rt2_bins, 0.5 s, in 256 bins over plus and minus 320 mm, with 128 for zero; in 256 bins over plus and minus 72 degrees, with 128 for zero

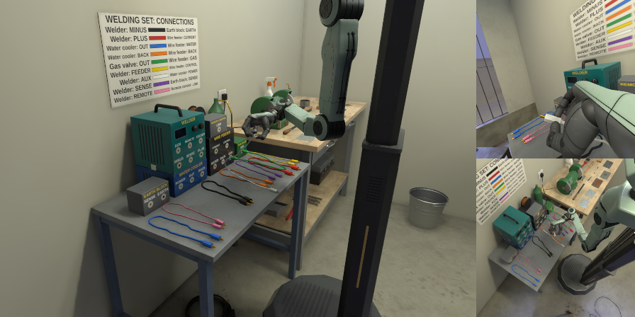R 384 16 1056, -20 78 -60, 86 44 28, 1, tips 22 40 128, 25 68 130, 8 54 75, -14 52 68. Base. Camera -163 1213 1480, 43 -83 -37, -89 -46 0

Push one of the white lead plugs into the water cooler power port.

0 134 120 179 176 150 119 255 128 128 128 128 128 128 128 128 128 128 128 128 128 128 128
